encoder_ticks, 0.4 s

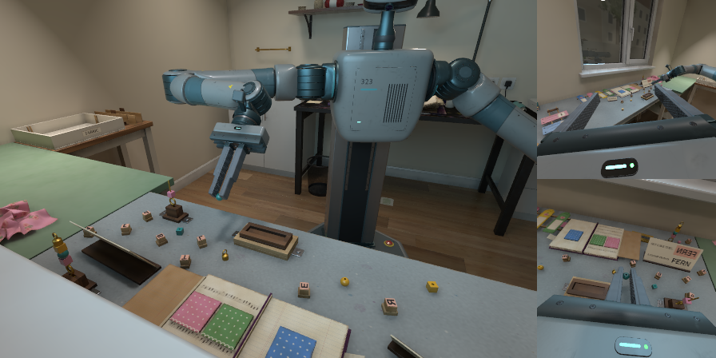R joints 95 80 -95 139 40 -79 -98, 569 -447 903, 73 -23 -64, -31 -95 0, 15. L joints 30 46 17 116 -66 74 -12, 541 299 1092, 42 -91 -7, -88 -42 22, 128. Torso joints 554. Base. Camera 1091 -286 1192, -89 -9 -44, -9 100 -3
3130,2962,961,3629,2507,1151,935,15,2386,2575,2239,3368,1297,2890,1914,128,554,0,0,2048

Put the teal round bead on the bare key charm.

3136,3144,1003,3606,2574,1253,772,10,2386,2575,2238,3367,1296,2890,1914,128,554,0,0,2048
